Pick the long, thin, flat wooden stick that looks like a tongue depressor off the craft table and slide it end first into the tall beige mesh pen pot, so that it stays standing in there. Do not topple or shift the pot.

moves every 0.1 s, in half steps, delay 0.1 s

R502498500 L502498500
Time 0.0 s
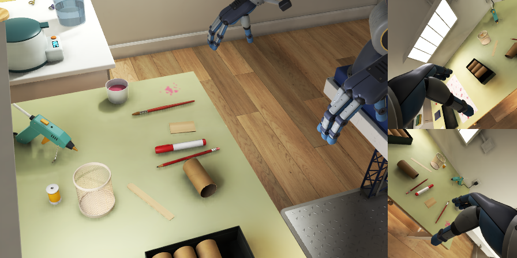C541 R530647502500600500406500467080t513490603i518589604m503590605r489590602e613545506 L566608379500600500594500534081t513510603i518411604m503411605r489410602e651544437

Rm500499500
Ri498500500m500484499r500491501
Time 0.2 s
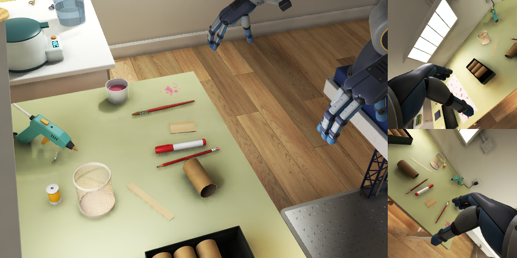C541 R530647502500600500406500467080t513490603i518589604m503590605r489590602e613545506 L566608379500600500594500534081t513510603i518411604m503411605r489410602e650544437

Ri496500500m500463488r500464495
Ri496500500m501452468r502446473
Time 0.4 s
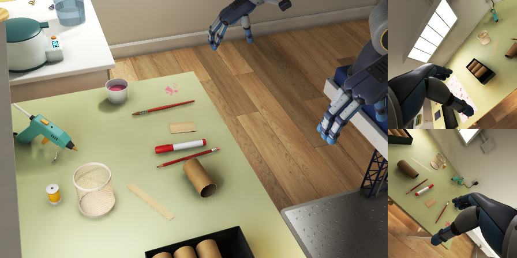C541 R530647502500600500406500467080t513490603i517589604m503581605r489585603e613545506 L566608379500600500594500534081t513510603i518411604m503411605r489410602e650544437

Ri497500500m502463463r502455456
Rm502482471r502478459
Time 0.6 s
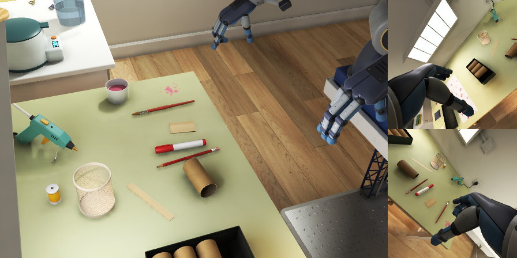C541 R530647502500600500406500467065t513490603i514589604m504546586r490545589e613545506 L566608379500600500594500534081t513510603i518411604m503411605r489410602e650544437

Rm501495487r501496477
Rm500498494
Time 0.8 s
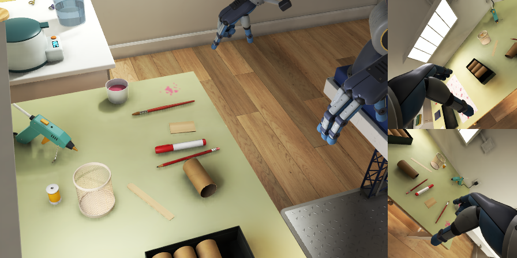C541 R530647502500600500406500467060t513490603i513589604m505537568r491534560e613545506 L566608379500600500594500534081t513510603i518411604m503411605r489410602e650544437

Rt500501500i500499500m500500496r500500497
R497502488500498500500t500508501i499491500
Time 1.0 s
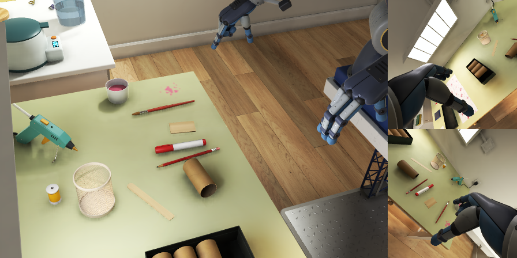C541 R530647502500600500406500467060t513489603i513589604m505536565r492534557e613545506 L566608379500600500594500534081t513510603i518411604m503411605r489410602e650544437

R489506467500496500500t500512496i500488495
R479512446500494500500t500515490i500485488
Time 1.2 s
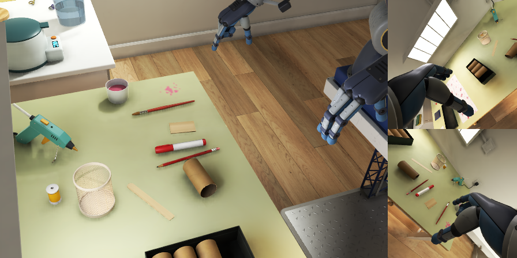C541 R529647500501600500406501466053t513494604i513583605m505537563r491534556e612545506 L566608379500600500594500534081t513510603i518411604m503411605r489410602e650544437

R472516427500492502500t500513487i500488487
R468520415500490502500t500510490i500490492
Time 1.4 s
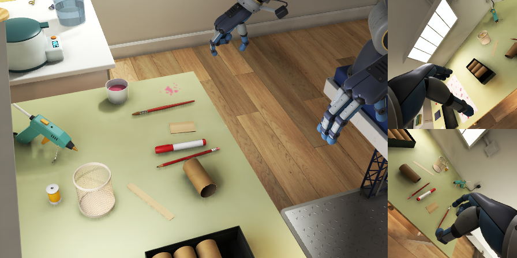C541 R526649493500600500407501463037t513504598i513572597m505537563r491534555e609546506 L566608379500600500594500534081t513510603i518411604m503411605r489410602e650544437

R464524408500488500500t501511494i501490497
R463526404500488500500t501510498i501494500
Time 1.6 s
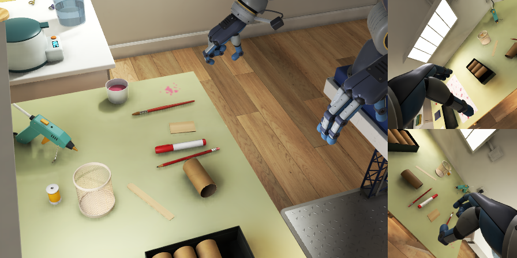C541 R522652483500600500409500459029t513510592i513567592m505537563r491534555e604548504 L566608379500600500594500534081t513510603i518411604m503411605r489410602e650544437

R463528404498488502500t501506499i501495500
R463530404498488502500i500497500
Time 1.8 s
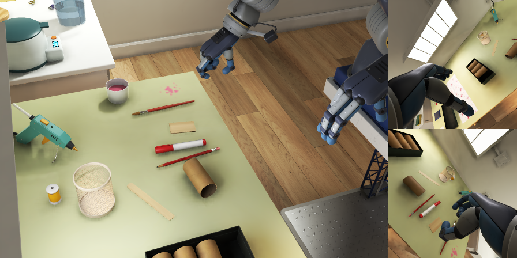C541 R518655472500600500411500455020t514516591i514562592m505537563r491534555e597550502 L566608379500600500594500534081t513510603i518411604m503411605r489410602e650544437

R462530406500488502500
R462532406500488502500
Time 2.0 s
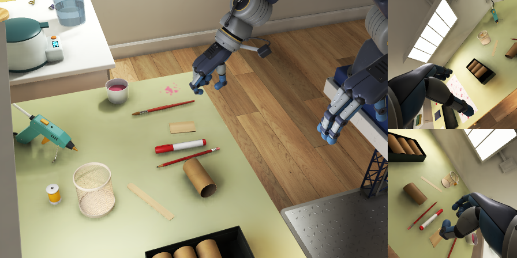C541 R513659462500600500413500451018t514518591i514560592m505537563r491534555e589553499 L566608379500600500594500534081t513510603i518411604m503411605r489410602e651544437

R462536408500488502500t499498500i500499500
R464538408500486500500t500503499i501495498m500500499r500500499
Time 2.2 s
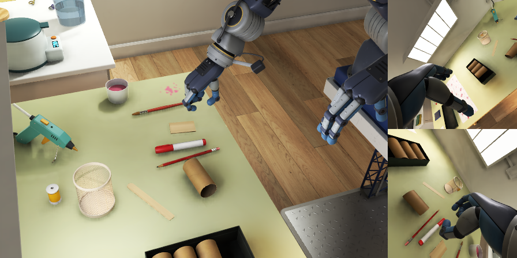C541 R509663452500600500415500447018t514518590i514560592m505537563r491534555e583557494 L566608379500600500594500534081t513510603i518411604m503411605r489410602e651544437

R464540408498486500500t500501500i500499500m500500499r501500500e453550438
R464542410498486502500t500504499i500496499r500500499e451556447
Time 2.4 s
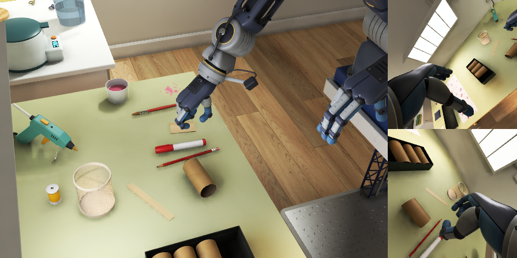C541 R505668441500600500418500442016t514518590i514557591m505537562r491534555e578562486 L566608379500600500594500534081t513510603i518411604m503411605r489410602e651544437

R464548414500486502500t500500501i500503501m500500501r500500501e455560442
R468552415500484502500m500500501e459566440
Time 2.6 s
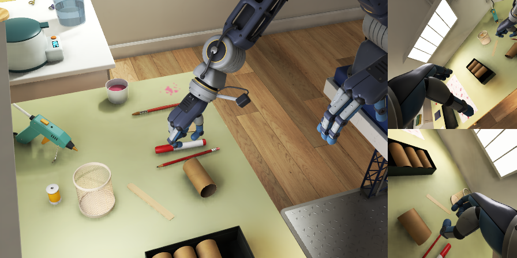C541 R501673432500600499421499438014t514520590i514557591m505537562r492534555e573568479 L566608379500600500594500534081t513510603i518411604m503411605r489410602e651544437

R469556421498484502500e461572446
R472556433498484502500e464570459
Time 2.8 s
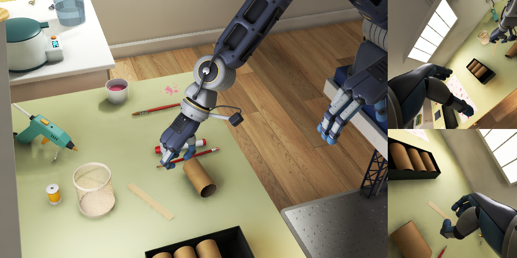C541 R497680422500600500425499433016t514519591i514559592m505537563r492534556e568576472 L566608379500600500594500534081t513510603i518411604m503411605r489410602e651544437

R479554448500484502500e464564473
R485542465500488502500e473550486
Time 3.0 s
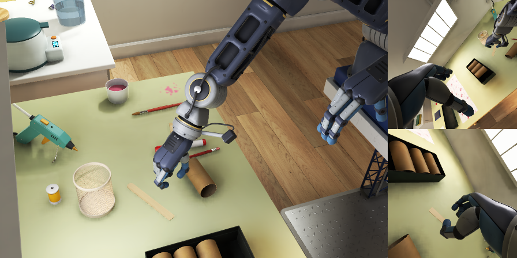C541 R495686415499600499430499429016t514519591i514560592m505537563r492534556e565584467 L566608379500600500594500534081t513510603i518411604m503411605r489410602e651544437

R492528479
R497516492
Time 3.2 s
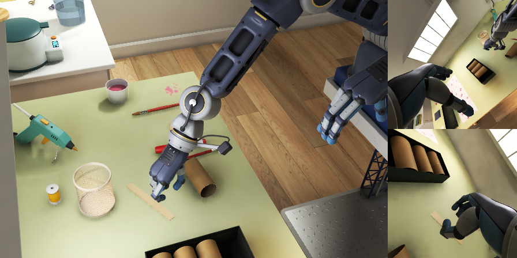C541 R493691412499600499433499426016t514519591i514560592m505537563r492534556e562589465 L566608379500600500594500534081t513510603i518411604m503411605r489410602e651544437

hold
hold
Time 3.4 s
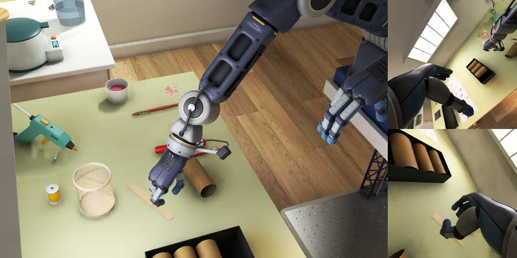C541 R493692411499600499433499426016t514519591i514560592m505537563r492534556e561592464 L566608379500600500594500534081t513510603i518411604m503411605r489410602e651544437

R502498500500498500500
R502498500
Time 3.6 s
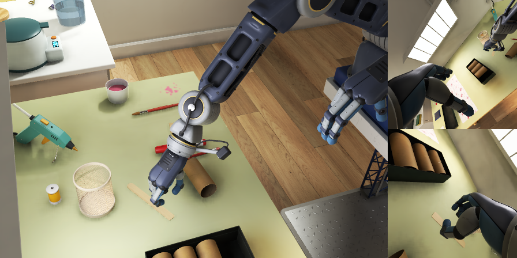C541 R493692411499600499433498426016t514519591i514560592m505537563r492534556e560592464 L566608379500600500594500534081t513510603i518411604m503411605r489410602e651544437

R500500500
R500512500
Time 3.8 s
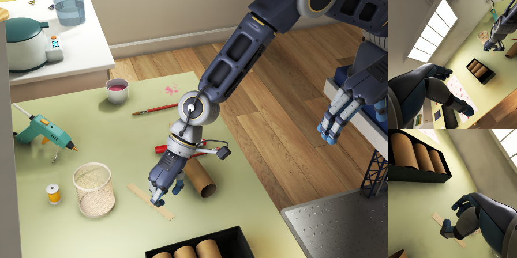C541 R493692411499600499433499426016t514519591i514560592m505537563r492534556e560592464 L566608379500600500594500534081t513510603i518411604m503411605r489410602e651544437

R500528500
R500536500
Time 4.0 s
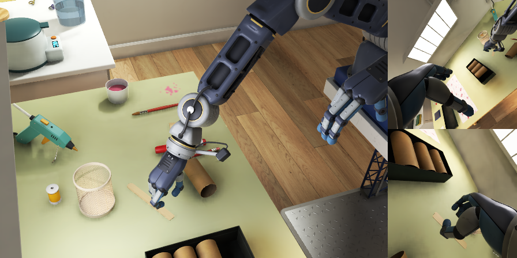C541 R493695411499600499433499426016t514519591i514560592m505537563r492534556e560593464 L566608379500600500594500534081t513510603i518411604m503411605r489410602e651544437

R502536498
R500534500
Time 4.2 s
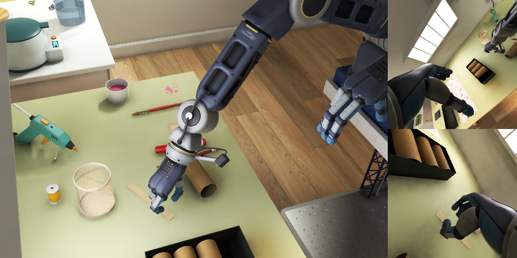C541 R492699411499600499433499426016t514519591i514560592m505537563r492534556e558596465 L566608379500600500594500534081t513510603i518411604m503411605r489410602e651544437

R500528500
R502520500
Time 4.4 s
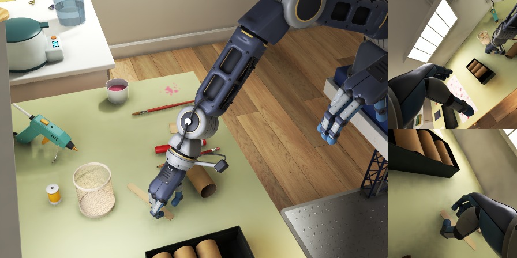C541 R492703410499600499433499426016t514519591i514560592m505537563r492534556e556599466 L566608379500600500594500534081t513510603i518411604m503411605r489410602e651544437

R502512500
R502508500
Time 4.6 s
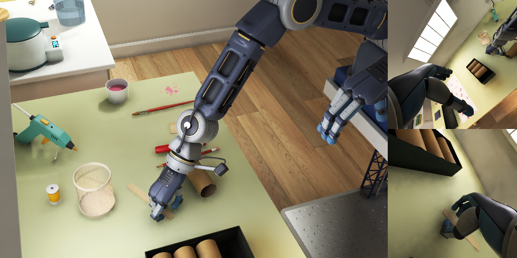C541 R492705411499600499433499426016t514519591i514560592m505537563r492534556e554601467 L566608379500600500594500534081t513510603i518411604m503411605r489410602e651544437

hold
hold
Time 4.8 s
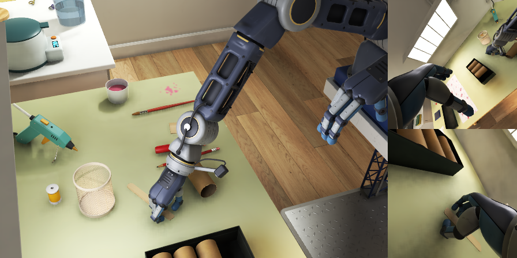C541 R492706410499600499433499426016t514519591i514560592m505537563r492534556e554602467 L566608379500600500594500534081t513510603i518411604m503411605r489410602e651544437

hold
Rt500500499
hold
R504498502
Ri499500500
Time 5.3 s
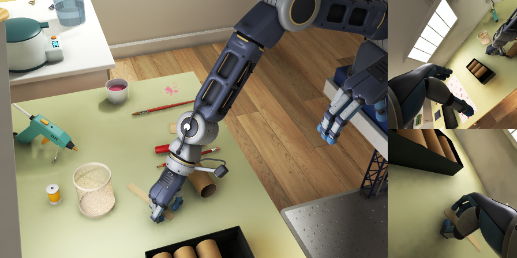C541 R492706410499600499433499426016t514519590i514560592m505537563r492534556e554602467 L566608379500600500594500534081t513510603i518411604m503411605r489410602e651544437

hold
Rt500500501
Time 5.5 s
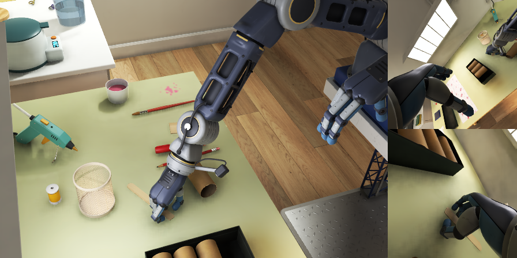C541 R493706411499600499433499426016t514519590i514560592m505537563r492534556e553602468 L566608379500600500594500534081t513510603i518411604m503411605r489410602e651544437

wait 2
R500500500
R500502500
R502504500
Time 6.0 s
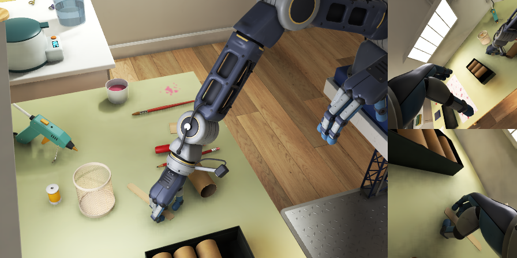C541 R492706411499600499433499426016t514519591i514560592m505537563r492534556e553602468 L566608379500600500594500534081t513510603i518411604m503411605r489410602e651544437

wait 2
Rt501505500i501495500
R504502502
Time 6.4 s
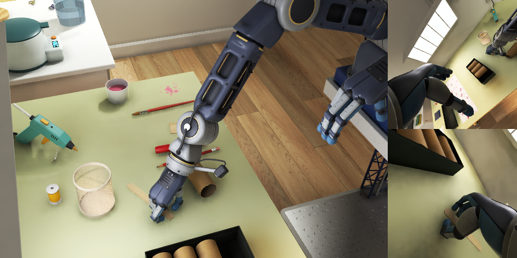C541 R492706410499600499433498426016t514519590i514559591m505537563r492534556e553602468 L566608379500600500594500534081t513510603i518411604m503411605r489410602e651544437

R504500502
Ri500496500
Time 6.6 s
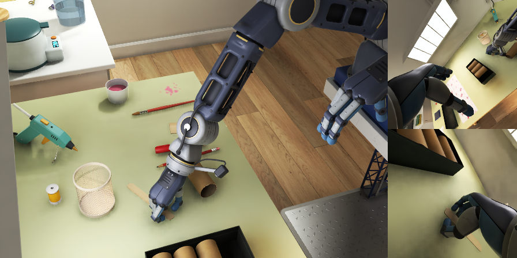C541 R492706411499600499433498426012t514522590i515556591m505537563r492534556e553602468 L566608379500600500594500534081t513510603i518411604m503411605r489410602e651544437

Ri500496500
Rt500502500i500496500
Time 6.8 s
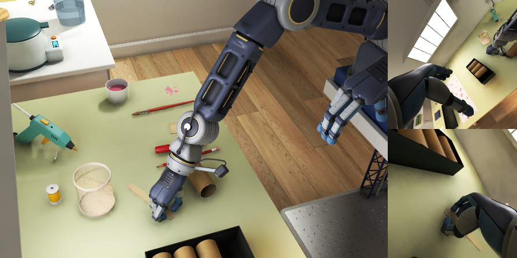C541 R493706411499600499433499426009t515524590i515554591m505537563r492534556e553602468 L566608379500600500594500534081t513510603i518411604m503411605r489410602e651544437

Rt500503500i501496500
Rt500503500i501496500
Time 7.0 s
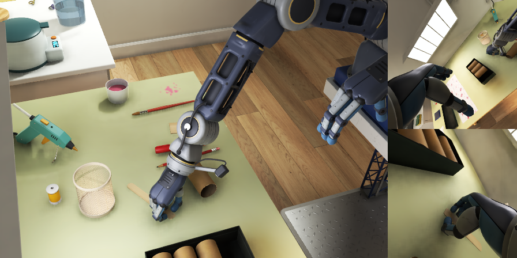C541 R493706411499600499433499426007t515524590i515552591m505537563r492534556e553602468 L566608379500600500594500534081t513510603i518411604m503411605r489410602e651544437

Rt500500499i500499500
Rt500502498i500497498m500500498r500500498
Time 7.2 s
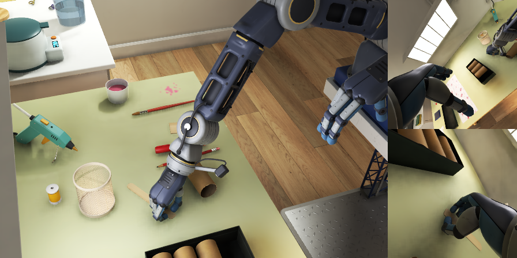C541 R493706411499600499433499426006t515525591i515551592m505537563r492534556e553602468 L566608379500600500594500534081t513510603i518411604m503411605r489410602e651544437

Rt500503498m500500497
Rt500504499i500496499r500500497
Rm500500497
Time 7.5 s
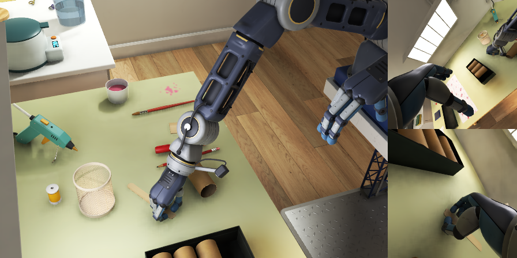C541 R493706411499600499433499426006t515525590i515551591m505537560r492534554e553602468 L566608379500600500594500534081t513510603i518411604m503411605r489410602e651544437

R500500500i501496499m500500497r500500498
Rr500500498
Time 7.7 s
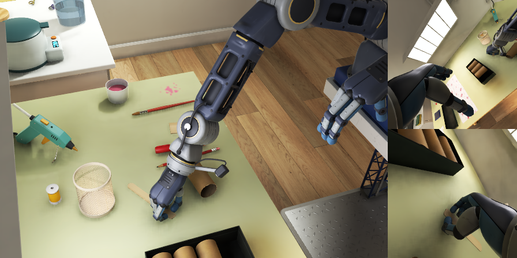C541 R493706411499600499433499426006t515525590i515551591m505537559r492534553e553602468 L566608379500600500594500534081t513510603i518411604m503411605r489410602e651544437

Rm500500497r500500498
R502498500
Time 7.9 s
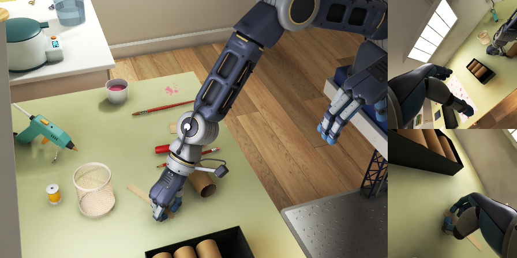C541 R492706411499600499433499426006t515525590i515551591m505537557r492534552e553602468 L566608379500600500594500534081t513510603i518411604m503411605r489410602e651544437

R502488500498502500500m500500498r500500498
R500476502496502500500
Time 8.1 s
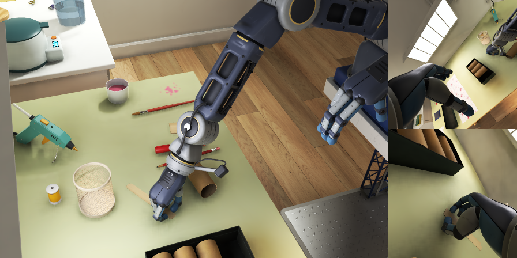C541 R493706410499600499433499426006t515525591i515551592m505537556r492534551e554602468 L566608379500600500594500534081t513510603i518411604m503411605r489410602e651544437

R496456504492504497500
R492438503488506495500t500505498i500495498m500501499r500501499
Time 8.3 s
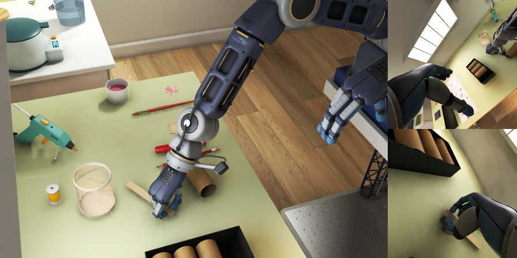C541 R492703411500600497432497427006t515525591i515551592m505537555r492534550e554600469 L566608379500600500594500534081t513510603i518411604m503411605r489410602e651544437

R484422501481510492500
R476412504475512488500
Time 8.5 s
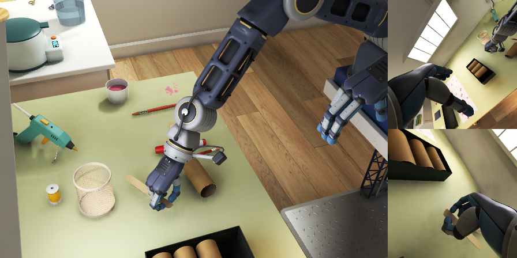C541 R491695411502600492430495429006t515525591i515551592m505537555r492534549e556596469 L566608379500600500594500534081t513510603i518411604m503411605r489410602e651544437

R469412505471514485500e504472526
R470418503469516487500e495482534
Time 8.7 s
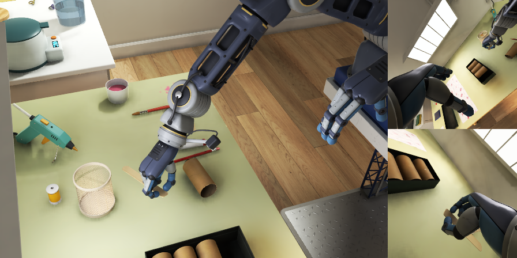C541 R488685410506598481426492433007t514525591i515551592m505538554r492535549e557592470 L566608379500600500594500534081t513510603i518411604m503411605r489410602e651544437

R467426505469516487500
R468430503467516487500
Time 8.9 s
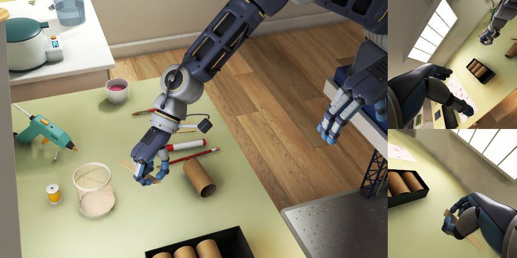C541 R484677411509595469422488439007t514525591i515551592m505538554r492535549e557590474 L566608379500600500594500534081t513510603i518411604m503411605r489410602e651544437

R467434505467516487500
R467440505469516487500
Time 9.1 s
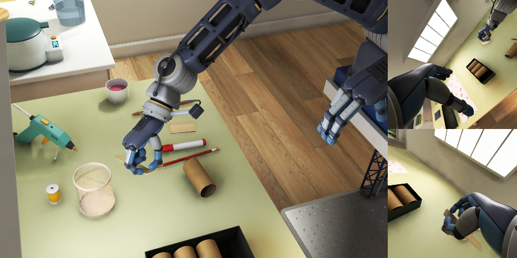C541 R481669410512590457417485446007t514525591i515551592m505538554r492535549e556589477 L566608379500600500594500534081t513510603i518411604m503411605r489410602e651544437

R468444503469516485500
R468448503469516485500
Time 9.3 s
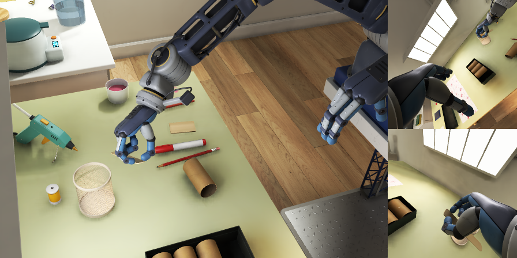C541 R477663410514583446413484453007t514525591i515551592m505538554r492535549e556589479 L566608379500600500594500534081t513510603i518411604m503411605r489410602e651544437

R468452503469516487500
R470456503467516487500
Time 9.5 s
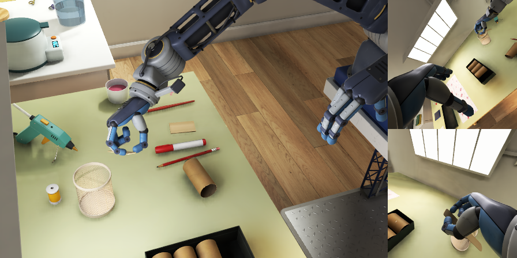C541 R473657410515576436410484460007t514525591i515551592m505538554r492535549e555589481 L566608379500600500594500534081t513510603i518411604m503411605r489410602e651544437

R468460503467516487500
R468464503469516487500
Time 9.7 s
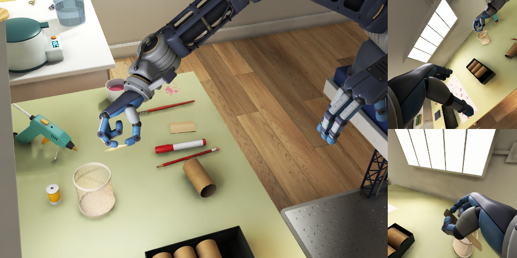C541 R469652410514566426407484468007t514525591i515551592m505538554r492535549e553591484 L566608379500600500594500534081t513510603i518411604m503411605r489410602e651544437

R470468503469516487500
R470472501469516487500
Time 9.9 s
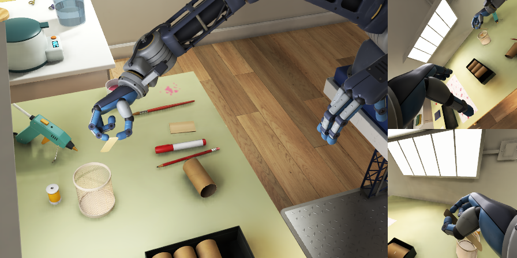C541 R466648410513556418404486475007t514525591i515551592m505538554r492535549e552593485 L566608379500600500594500534081t513510603i518411604m503411605r489410602e651544437

R468476501469516487500e482530518
R470484501469516487500
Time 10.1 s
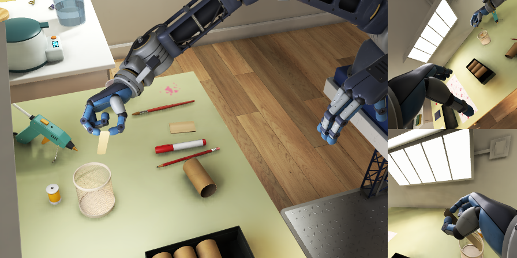C541 R462645410510546412402488483007t514525591i515551592m505538554r492535549e550595487 L566608379500600500594500534081t513510603i518411604m503411605r489410602e651544437

R470490503469516487500
R472494499471514487500
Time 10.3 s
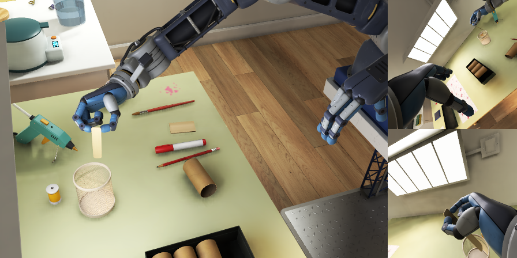C541 R458643410507534406401492490007t514525591i515551592m505538554r492535549e548598489 L566608379500600500594500534081t513510603i518411604m503411605r489410602e651544437

R476500502475512490500
R482504502479510492500
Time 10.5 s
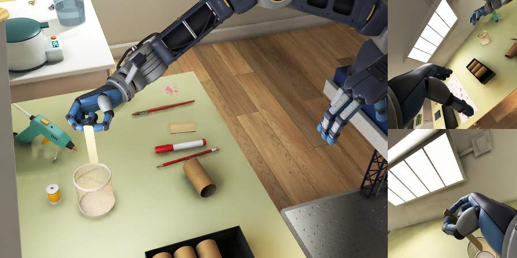C541 R455643410503524403400496496007t514525591i515551592m505538554r492535549e547602490 L566608379500600500594500534081t513510603i518411604m503411605r489410602e651544437

R488506501486508495500
R494506499492506497500
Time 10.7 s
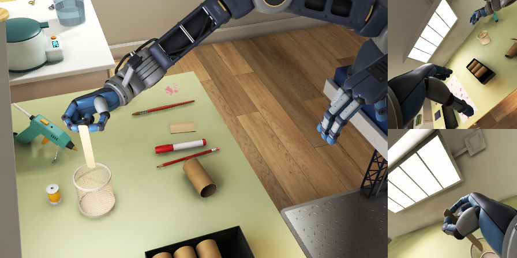C541 R453644410500517401400499499007t514525591i515551592m505538554r492535549e545605490 L566608379500600500594500534081t513510603i518411604m503411605r489410602e651544437

hold
hold
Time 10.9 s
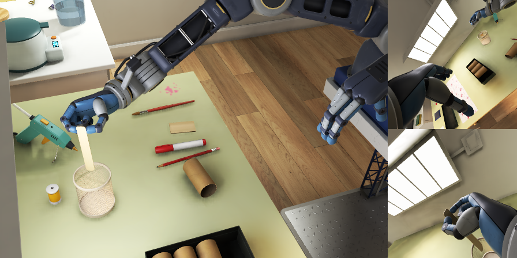C541 R452644410499515401400500501007t514525591i515551592m505538554r492535549e545607490 L566608379500600500594500534081t513510603i518411604m503411605r489410602e651544437

R502500500
R502514496498500500500
